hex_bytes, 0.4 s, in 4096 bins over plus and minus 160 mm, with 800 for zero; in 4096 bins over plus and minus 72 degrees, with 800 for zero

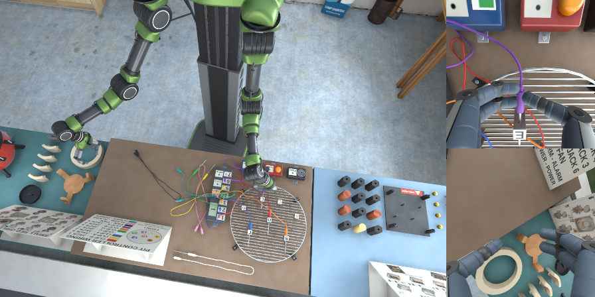R -697 1373 562, 2 90 -43, -50 -37 -79, 55, tips 0 -36 134, 12 36 135, -12 36 135. L 209 1466 424, 1 100 3, 97 0 -24, 4, tips 0 11 126, 12 -10 130, -12 -11 130. Base. Camera 2389, 0 91 41, 100 0 0

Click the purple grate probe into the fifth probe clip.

7FF7FD7FC8008008008F480080080080080080080080080078A80B7FC800800800FFF800800800800800800800800800800800800
